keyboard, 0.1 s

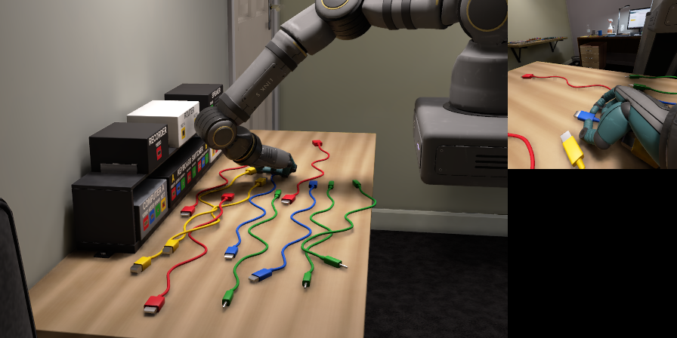R 40 405 1374, 3 69 72, 99 7 -11, 5, tips 15 26 90, 15 50 92, 5 37 54. Base. Camera 1165, 0 28 96, 100 1 0

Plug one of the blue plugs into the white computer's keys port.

> thumb 0 -1 -1 index 0 2 0
